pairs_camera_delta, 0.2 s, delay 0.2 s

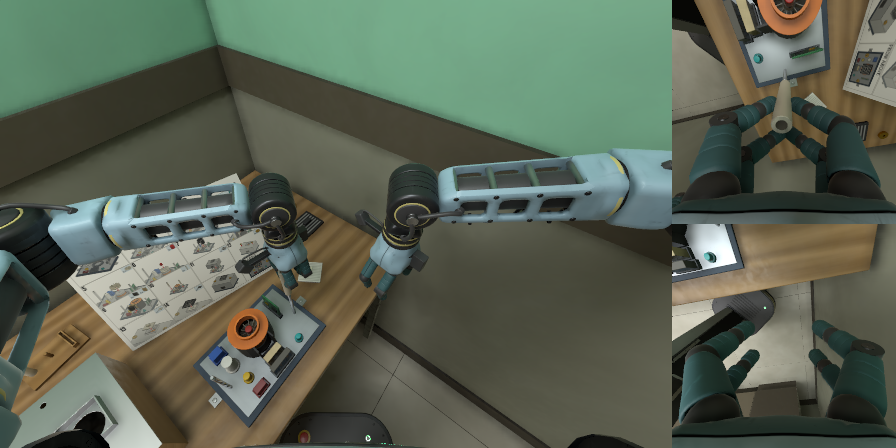R 102 103 525, 0 63 78, 72 -54 44, 58, tips 18 -38 130, 19 37 131, -19 37 131, -19 -37 131. L -96 107 574, 1 64 77, -62 -60 50, 9, tips 18 12 130, 19 -13 131, -19 -4 128, -19 7 129. Base. Camera 1543, 0 -63 -78

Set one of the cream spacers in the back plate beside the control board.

R: position x=+0 y=+0 z=+0 rotation rx=+0.0 ry=+0.1 rz=-0.1 grip=+1 thumb thumb_x=+0 thumb_y=+0 thumb_z=+0 index index_x=+0 index_y=+1 index_z=+0 middle middle_x=+0 middle_y=+1 middle_z=+0 ring ring_x=+0 ring_y=-1 ring_z=+0 | L: position x=-1 y=+4 z=+6 rotation rx=-0.8 ry=+0.8 rz=-0.6 grip=-9 thumb thumb_x=+0 thumb_y=-11 thumb_z=-5 index index_x=+0 index_y=+20 index_z=-9 middle middle_x=+0 middle_y=+12 middle_z=-7 ring ring_x=+0 ring_y=-12 ring_z=-7 | base forward=+0 left=+0 turn_left=+0.0
